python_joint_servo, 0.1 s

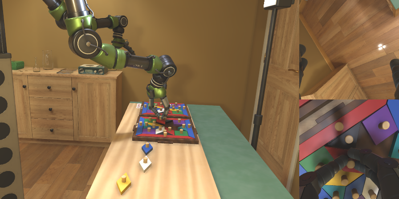R joints 20 5 77 29 -93 50, 489 -319 64, 21 -13 -97, 25 -95 18, 3, tips 0 -10 145, 12 6 146, -12 14 146. L joints 0 37 62 0 -110 0, 727 220 255, 48 0 -88, -88 0 -48, 126, tips 0 75 145, 12 -74 147, -12 -74 147. Torso joints 831. Base. Camera -350 -1049 427, 70 67 -25, 70 -71 4
right.servo_j([0.349, 0.079, 1.345, 0.507, -1.616, 0.868])
right.gripper.move(0.003)
right.move_thumb(0.000, -0.010, 0.145)
right.move_index(0.012, 0.006, 0.146)
right.move_middle(-0.012, 0.014, 0.146)
left.servo_j([0.000, 0.641, 1.076, 0.000, -1.915, -0.001])
left.gripper.move(0.126)
left.move_thumb(0.000, 0.075, 0.145)
left.move_index(0.012, -0.074, 0.147)
left.move_middle(-0.012, -0.074, 0.147)
torso.move(0.831)
base.move(0.000, 0.000, 0.000)

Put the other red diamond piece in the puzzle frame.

right.servo_j([0.354, 0.068, 1.346, 0.513, -1.589, 0.836])
right.gripper.move(0.000)
right.move_thumb(0.000, -0.008, 0.144)
right.move_index(0.012, 0.005, 0.146)
right.move_middle(-0.012, 0.009, 0.145)
left.servo_j([0.000, 0.647, 1.063, 0.000, -1.909, 0.000])
